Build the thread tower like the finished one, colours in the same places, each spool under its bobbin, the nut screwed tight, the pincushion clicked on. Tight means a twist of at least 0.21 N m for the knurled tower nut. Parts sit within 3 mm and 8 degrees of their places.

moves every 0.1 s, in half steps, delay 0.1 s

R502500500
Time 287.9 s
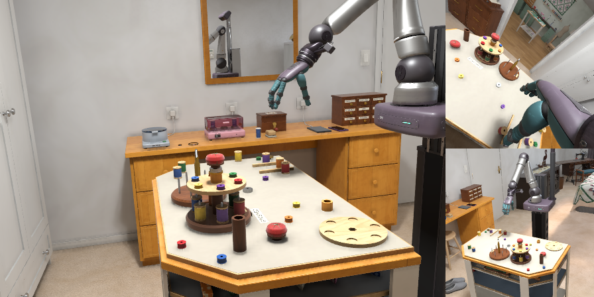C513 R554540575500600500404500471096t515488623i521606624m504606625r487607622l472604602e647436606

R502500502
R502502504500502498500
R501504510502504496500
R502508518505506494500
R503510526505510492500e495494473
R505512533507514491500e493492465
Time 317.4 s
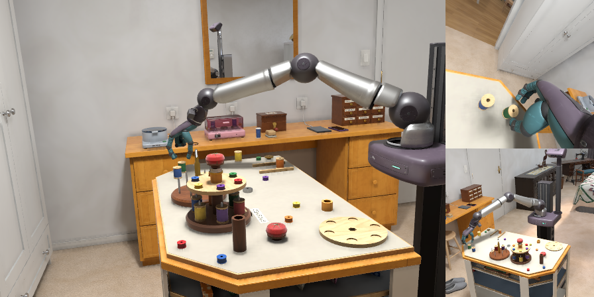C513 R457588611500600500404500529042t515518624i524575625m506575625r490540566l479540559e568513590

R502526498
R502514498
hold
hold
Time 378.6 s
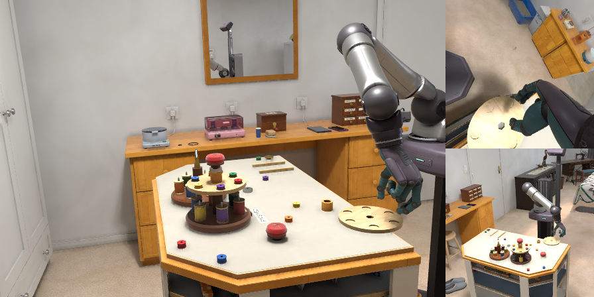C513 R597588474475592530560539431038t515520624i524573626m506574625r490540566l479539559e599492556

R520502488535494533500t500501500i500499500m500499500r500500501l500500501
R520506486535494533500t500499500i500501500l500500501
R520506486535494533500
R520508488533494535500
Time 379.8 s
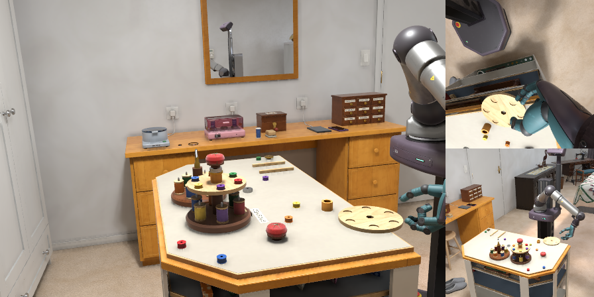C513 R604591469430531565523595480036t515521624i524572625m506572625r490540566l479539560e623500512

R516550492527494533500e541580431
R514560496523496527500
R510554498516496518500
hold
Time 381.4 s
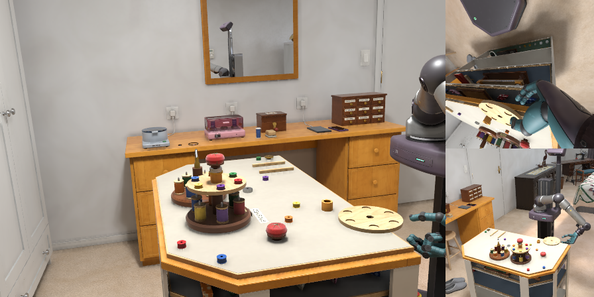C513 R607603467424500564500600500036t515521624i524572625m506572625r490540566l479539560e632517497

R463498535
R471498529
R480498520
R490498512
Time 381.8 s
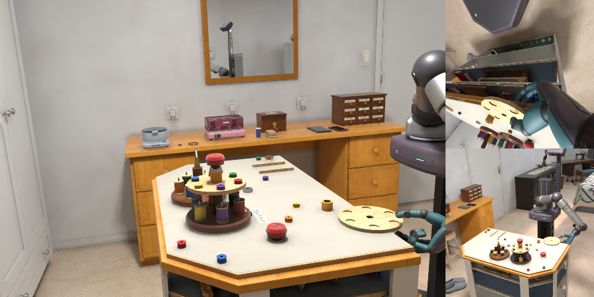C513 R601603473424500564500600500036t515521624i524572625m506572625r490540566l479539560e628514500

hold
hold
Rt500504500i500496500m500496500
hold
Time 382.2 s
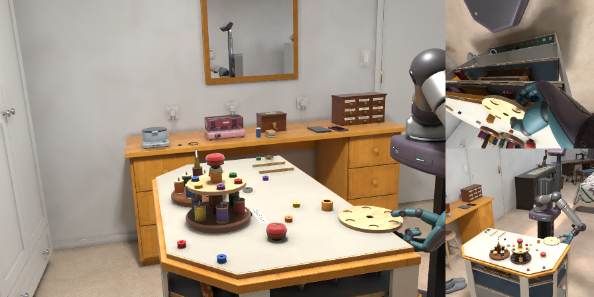C513 R599602474424500565500600500036t515521624i524572625m506572625r490540566l479539560e628513501

Ri500496500m500496500
Rt500503500i500496500m500496500
Rt500503500i500496500m500496500
Ri500496500m500496500
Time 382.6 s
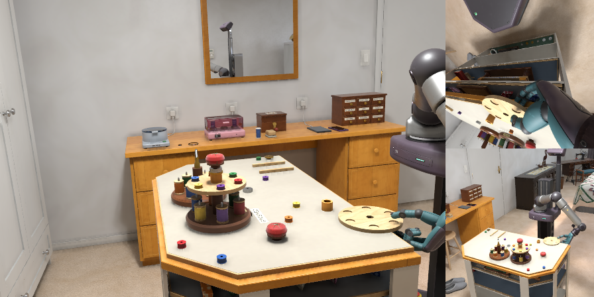C513 R599602474424500564500600500026t515526624i524567625m506567625r490540566l479539560e628513501

Rt500503500i500495500m500496500
Rt499503500i500496500m500496500
Rt499503500i500495500m500496500
Rt500503500i500495500m500496500
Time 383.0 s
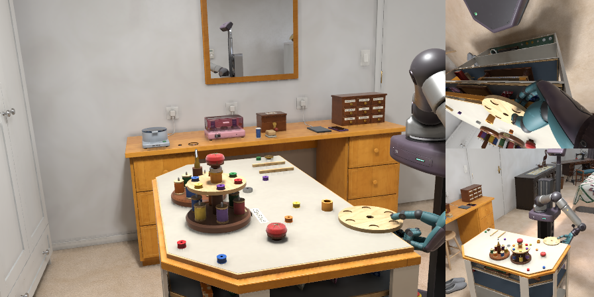C513 R599602474424500564500600500017t515529624i524561625m506561625r490540566l479539560e628513501

Rt500504500i500495500m500496500
Ri500495500m500496500
Rt500504500i500500499m500496500
Rt500504500i500501499m500495500
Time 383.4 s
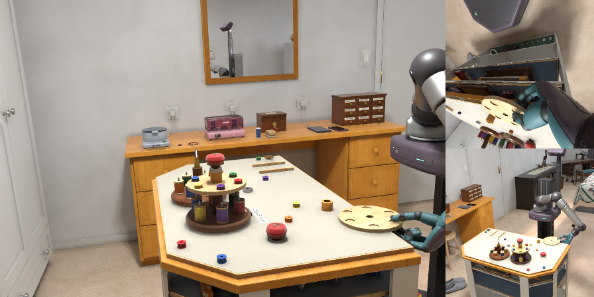C513 R599603474424500564500600500008t515533624i524556626m506557625r490540566l479539560e628513501

Rt500504500i500502500m500495500
Rt500504500m500501500
Rt500503499m500498499
Rt501509497i499496499m499494497r500500498l500500498
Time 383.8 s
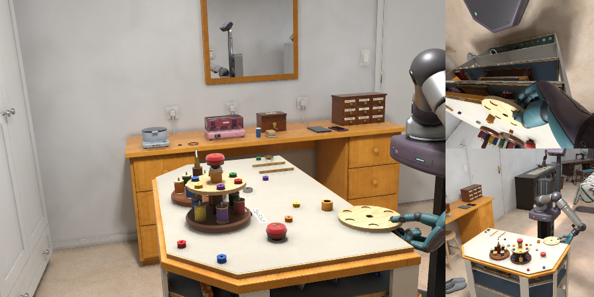C513 R599603474424500564500600500005t515537624i524558625m507556626r490540566l479539560e628513501

Rt501513495i498493497m499490495r500500497l501500497
Rt501514495m499490495r500500497
Rt501514495i499494498m499490495r500500497l501501497
R500486502504500506500r500500497
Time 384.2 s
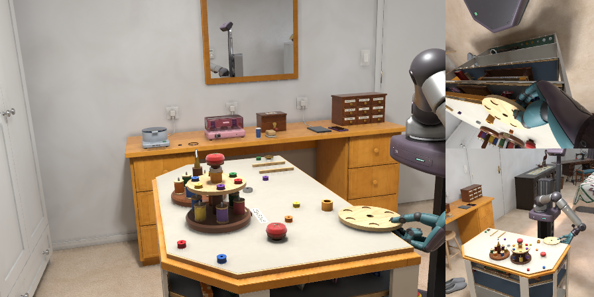C513 R599603474424500564500600500001t515538624i523555624m506554625r490540563l479539557e628513501

R500472502508500510500r500500497l500500498
R500450504508500510500r500500497l500500498
R496432506
R476418521502494504500r500501497l500501498e491444536
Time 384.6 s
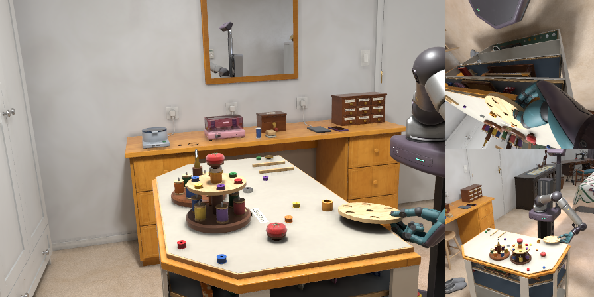C513 R599597474424494564496600504001t516538624i523555625m506553625r490540559l479540554e629512500

R449412537502488502500
R425420554502482502500
R411432564500478502500r499501499l500501499
R402444570500476500500
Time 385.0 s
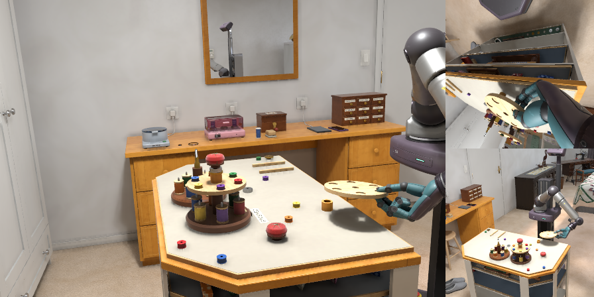C513 R590583480419493558494600504001t516538624i523555625m506553625r490541557l479541552e627501508

R398452572500474500500
R396456574502474500500t500515495r500502499
R396460576502474502500
R394462576500474502500
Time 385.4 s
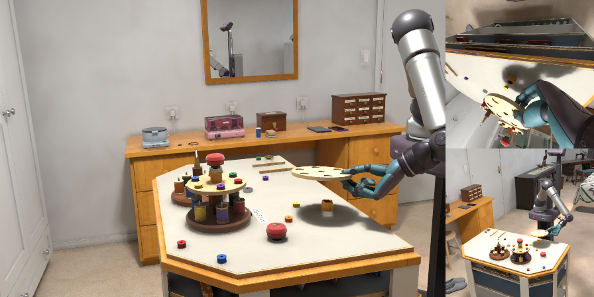C513 R571575491411493545493600504001t516538624i523556625m506553625r490543556l478542551e624488522

R394466576500472500500e486454582
R394468576500472500500e488460582
R394468576500472500500
R392470576500474502500
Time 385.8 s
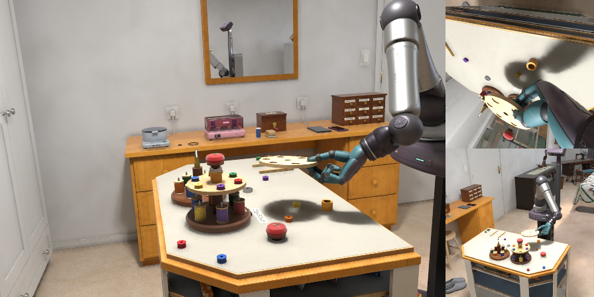C513 R553570503405492531493600503001t515538624i523556625m506554625r490543556l478542551e622480536

R392470576500472502500
R392472578500472500500
R392472578500472500500
R392472578500472500500
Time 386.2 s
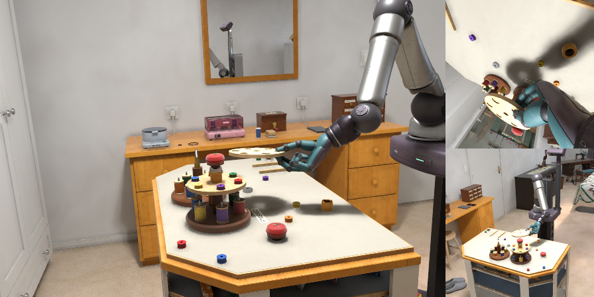C513 R533565515401492515492600501001t515538624i523556625m506554625r490543556l478542551e621475548

R392472578500472502500
R392476578500472502500
R390478578500472502500t499515494l500500499
R390482578500472500500e459516567
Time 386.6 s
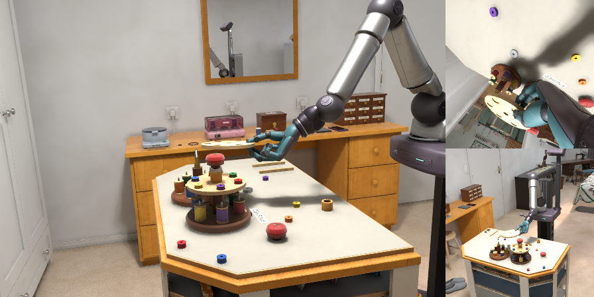C513 R514561528400491499491600500001t515538624i523556625m506554625r490543556l478542551e620474558

R392486578500474500500e450526577
R407496568500478500500
R425506554500482500500
R455508533500488502500
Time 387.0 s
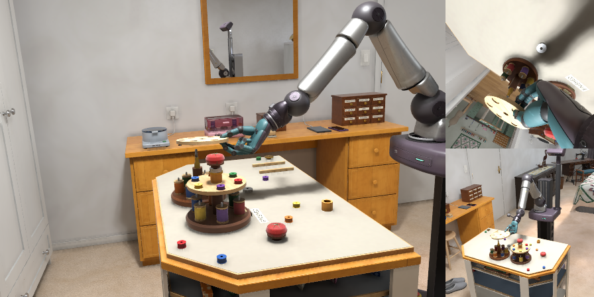C513 R496559539402491484491600499001t515538624i523556625m506554625r490543556l478542551e612477569

hold
hold
hold
hold
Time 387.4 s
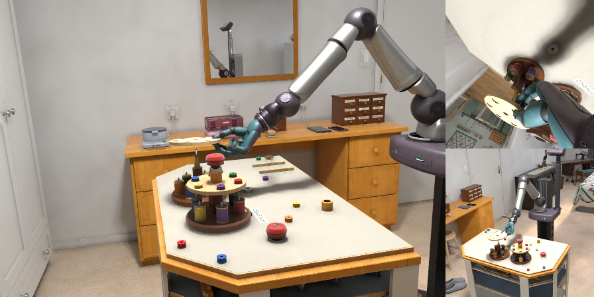C513 R492560542402491480491600498001t515538624i523556625m506554625r490543556l478542551e608481576

hold
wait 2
R502498498
hold
hold
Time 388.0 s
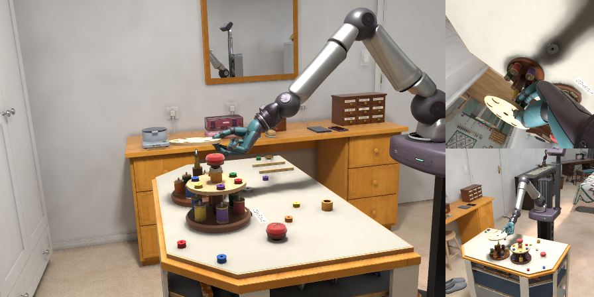C513 R492560542402491480491600498001t515538624i523556625m506554625r490543556l478542551e608481576

hold
hold
R502500502504498500500
R502500502508498498500
R502500502512498498500
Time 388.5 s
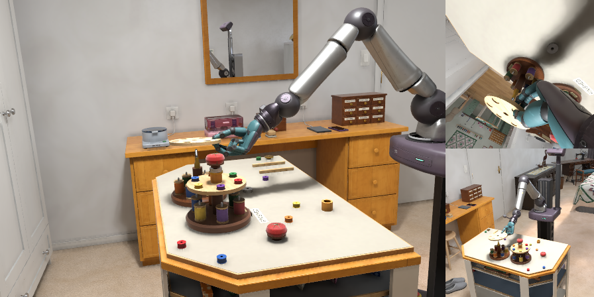C513 R492560542402491480491600499001t515538624i523556625m506554625r490543556l478542551e608481576

R504498502514500500500
R504498502514500500500t498514494m500491496
R504496502512500500500
R502496502
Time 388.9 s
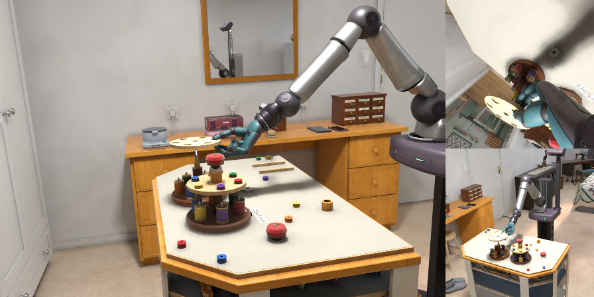C513 R493561542403493479491599506001t515538624i523556625m506554625r490543556l478542551e609480570

hold
hold
hold
hold
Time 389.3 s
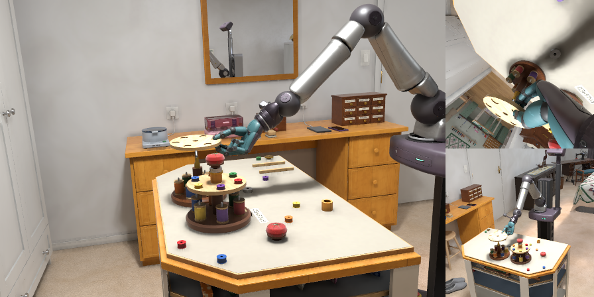C513 R493561542403494478492599510001t515538624i523555625m507554625r490543556l478542551e610479567

hold
R502500502
hold
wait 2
R502504502496498500500
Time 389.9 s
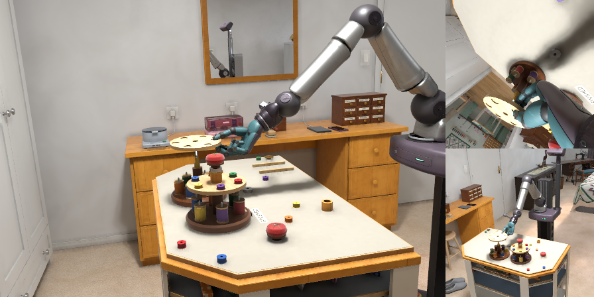C513 R493561542403494478492599510001t515538624i523555625m507554625r490543556l478542551e610479567

R502510502492496500500
R502520504
R502528504
R502538500
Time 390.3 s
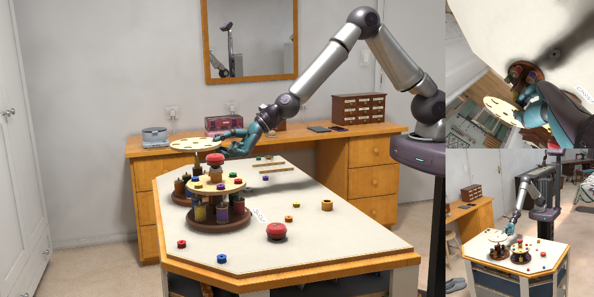C513 R493563542403494477492599507001t515538624i523555625m507554625r490543556l478542551e608481572

R502544500
R502546502t499515494i500496498
R502544502500500500500t499511496i500497499m499493497
R502538502498498496500t500504499i500499500m499497499
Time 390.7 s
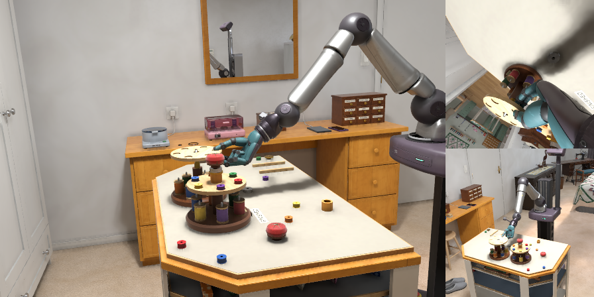C513 R493570542403494477492599506001t515538624i523555624m507554625r490543556l478542551e604485576

R502530502498496494500t500499500i499501500m500501500
R502520502496494492500t500497500i500503500m500503500
R502510502496494492500t500496500i500504500m501504500
R504504502494492490500
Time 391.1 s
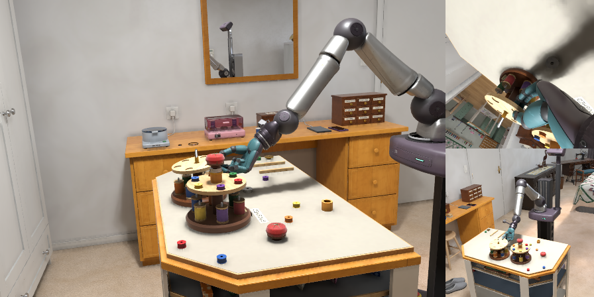C513 R493576542403496475495600505006t515535624i523557625m507556626r490543556l478542551e601488578

R504504502494492488500t500499500i500501500e502500516
R504502504496492490500
R504502504496494492500
R506502502
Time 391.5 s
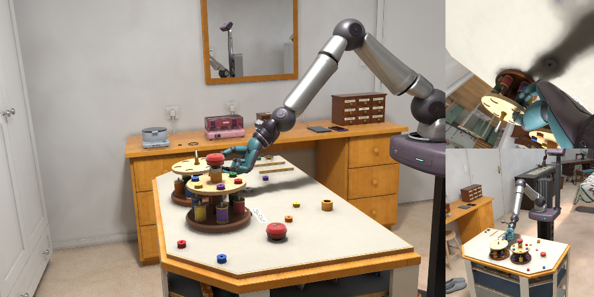C513 R493577542404501471501600502011t515533624i523560625m508559626r490543556l478542551e601488581

R506502502e500502510
Re498504508
hold
hold
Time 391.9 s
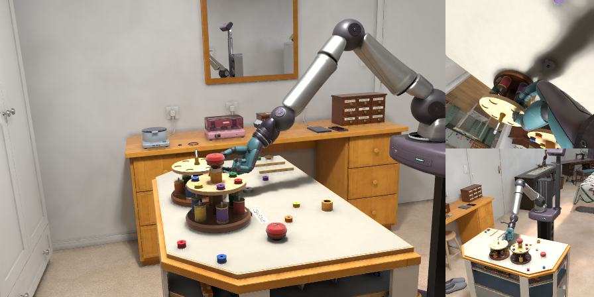C513 R494578542405503470503600501011t515533624i523560625m508559626r490543556l478542551e601488582

hold
R514500504
R528500509
R544502513e513494538
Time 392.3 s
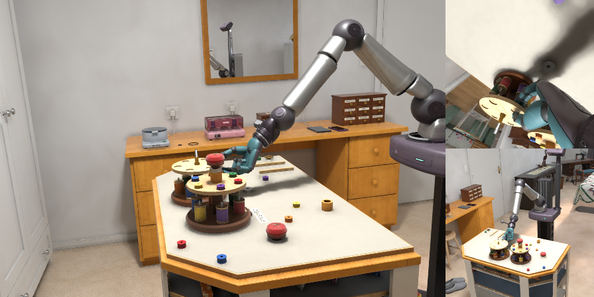C513 R494578542405503470503600501011t515533624i523560625m508559626r490543556l478542551e601488583

R552502515500502498500i500501500m499504499r500500503l500499501e517492540
R548494505502506494500t500499500r500498506l501498505
R538484495504512488500t500494501i500506501m499507500r500499504l501499504
R528486487504514486500t500485500i500515500m499515500r500498505l501499506
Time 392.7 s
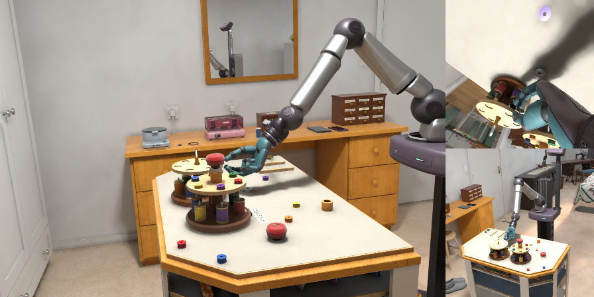C513 R501578545404504471504600501012t515533624i523560625m507561625r490543559l478540552e604486588

R522488486504516486500t500486500i500514500r500499504
R518492490502514490500r500498503l500499504
R518504492502512488500r500500502l500500502
R518508496502512488500r500500502
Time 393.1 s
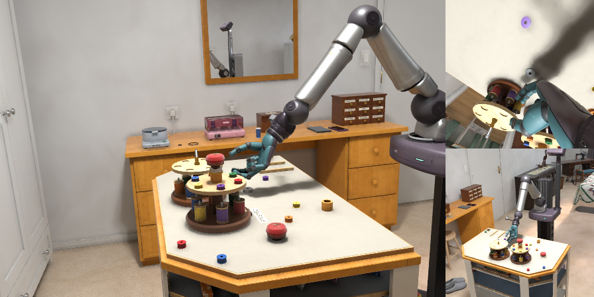C513 R506577542403513479512599503041t515519624i523575625m506576625r490541564l479539558e610479568

R514492490502512492500e550510331
R516478484500516490500e562526319
R522474478500522488500
R530482479502526482500
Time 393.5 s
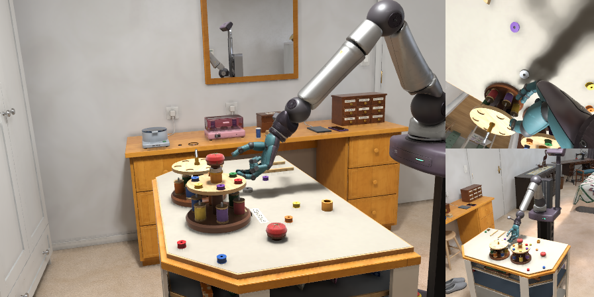C513 R508578541403519486519598502043t515518624i523575625m506576625r490540566l478539559e618480543

R537486477503532476500
R539490475503534474500
R541492473501536472500
R541496473499538472500
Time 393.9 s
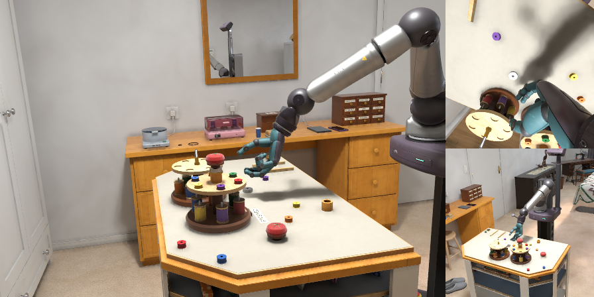C513 R514576537405532501532595499043t515518624i523575625m506576625r490540566l478539559e629489518

R543498475495538472500
R543498473495538472500
R543500473493536472500
R541500473491536472500
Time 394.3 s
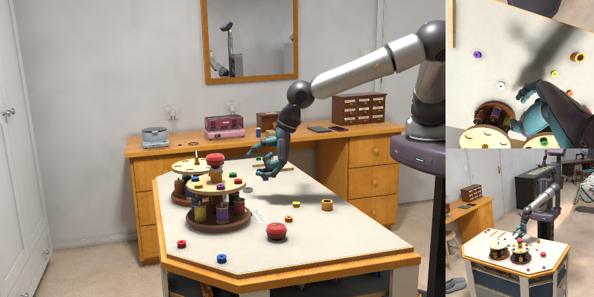C513 R521576532415548520547588489043t515518624i523575625m506576625r490540566l478539559e633497508

R541502473489536472500
R541502473489536472500
R539502475487536474500
R539502475485536476500
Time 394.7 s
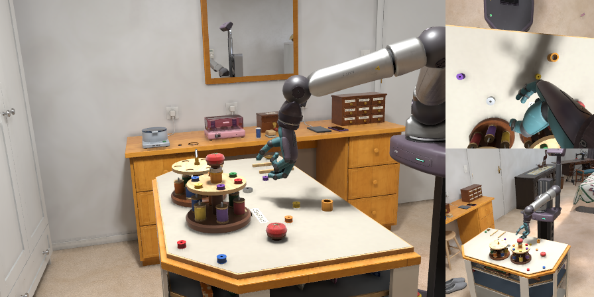C513 R529577528430563534557578473043t515518624i523575625m506576625r490540566l478539559e632501506

R539504475483534476500
R539504475483534476500
R539504475481534476500
R541504477478536478500
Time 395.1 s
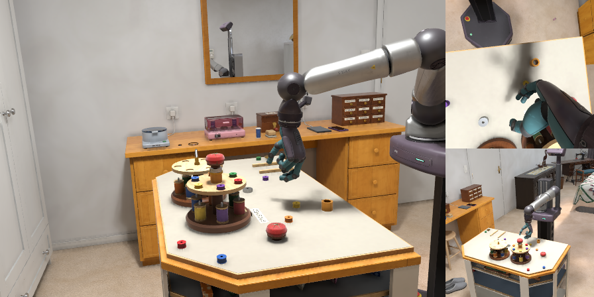C513 R536579523448575540560566454043t515518624i523575625m506576625r490540566l478539559e629501507

R541506477478536480500
R541506477476536479500e488480522
R541508477476534481500e489478524
R540506479474534483500
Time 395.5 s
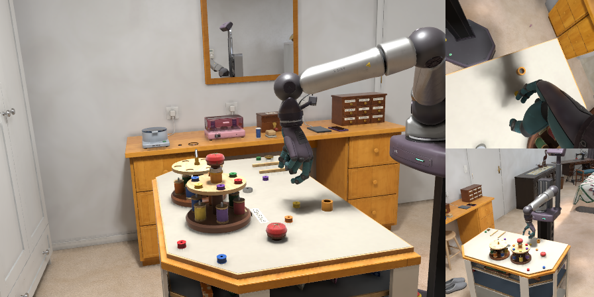C513 R543580518467586539555551434043t515518624i523575625m506576625r490540566l478539559e627500509

R540508479474534483500
R540508479474536485500
R540510479474536485500
R540510479472536487500
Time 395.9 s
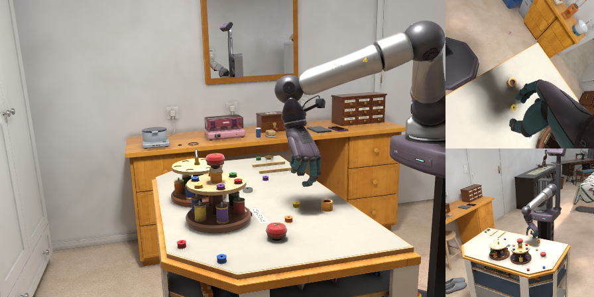C513 R551582514483594531544535417043t515518624i523575625m506576625r490540566l478539559e627496513

R542512479472534489500
R542514481470534491500
R544516481470534493500
R542520483472534493500
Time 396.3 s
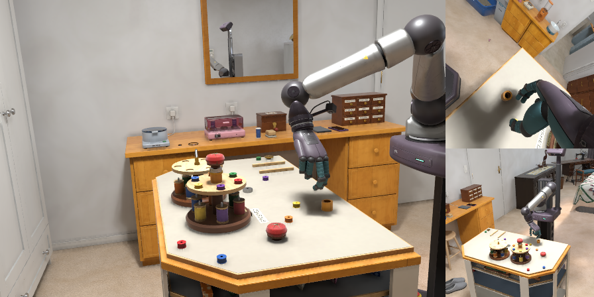C513 R558584509495598517527518406043t515518624i523575625m506576625r490540566l478539559e628492515

R536526485476530495500
R528528489480522498500
R518518494488514500500
hold
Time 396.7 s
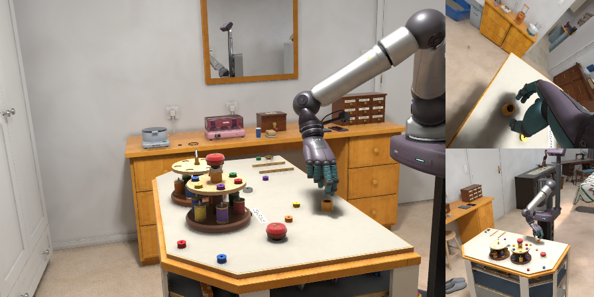C513 R565589506500600503510503401043t515518624i523575625m506576625r490540566l478539559e630489517

hold
R502500502
hold
hold
R500512502
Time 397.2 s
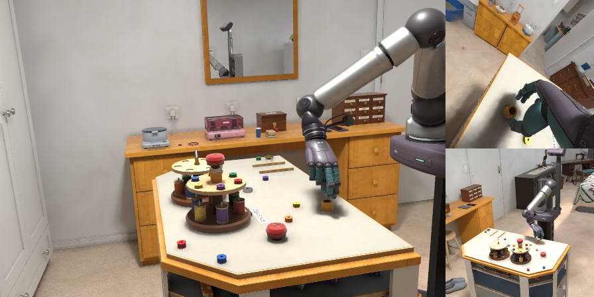C513 R566590505500600500507500400043t515518624i523575625m506576625r490540566l478539559e631489517

R500530500
R502540500
R502538500
R502528502
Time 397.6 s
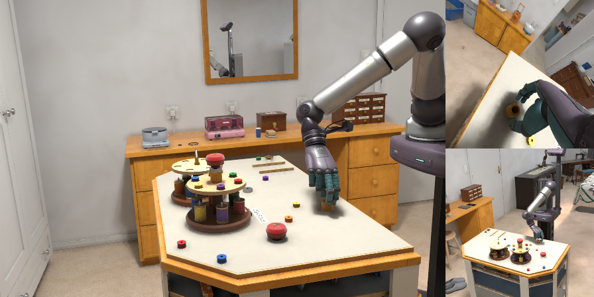C513 R566595505500600501507501400043t515518624i523575625m506576625r490540566l478539559e629491516

R502518502
hold
hold
hold
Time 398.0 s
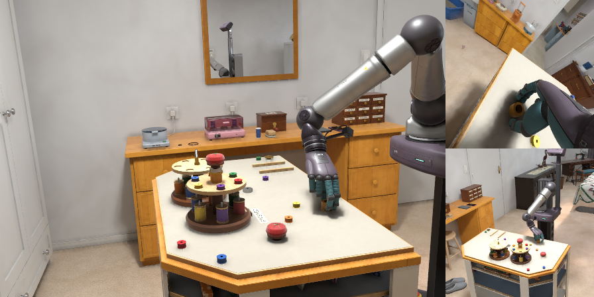C513 R566598505500600501507500400043t515518624i523575625m506576625r490540566l478539559e627493515

Rt500508500i500492500m500492500
Rt500512500i500489500m500489500
Rt500508500i500493500m500492500
Ri500499500m500499500r500500499
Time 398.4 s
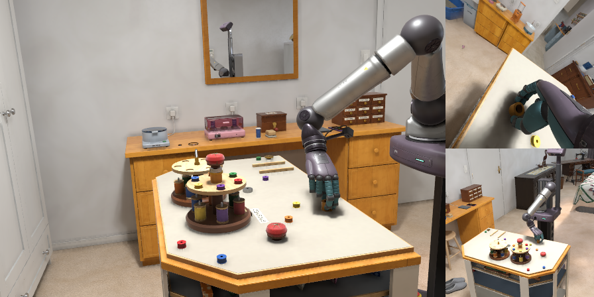C513 R566598505500600501507501400026t515526624i523567625m506568625r490540566l478539559e627493515

Rt501507498i500498499m500498499r500500497l501500498
hold
R500492504t500504499m500498499r500500497l501500497
R496472506498502500500m500497499r500500497
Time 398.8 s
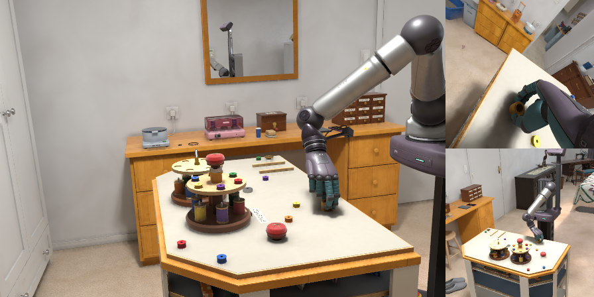C513 R566598505500600501507501400023t516529623i524567625m506568625r490540563l479539558e627493515

R482450510498508500500t500504499r500500497l500500498
R452438521500520500500t500505499i499497500m500496499r500500497l500500498
R423434530500532500500t500506499r500500497l500501498
R403440540500540500500l501501498
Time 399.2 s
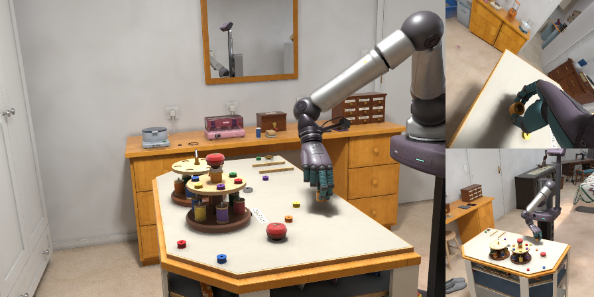C513 R561590507500600500500500400023t515529624i523566625m506567625r490540560l479539555e628490517

R397442542500544500500t500507499i500496499m500496499r500501498l500501498
R395444544500546500500r500501498l500501498e468514509
R395444544500546502500t500508498m500495499
R395446542500546502500t500509498i499496499r499501499l500501499
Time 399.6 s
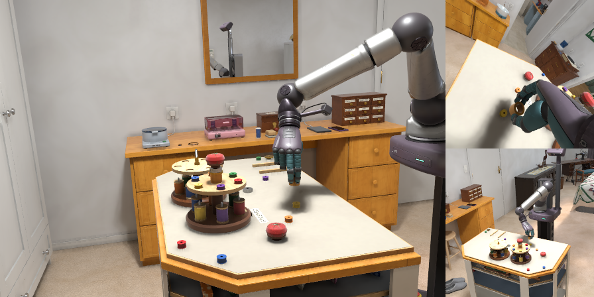C513 R543581514501600500475500403022t515529624i524566625m506567625r490541557l479541552e623491520

R393446544500546502500t500510497i499495499m500494498r499501499l500501499
R395446544500544502500
R395448544500544502500r500501499
R395448542500544502500
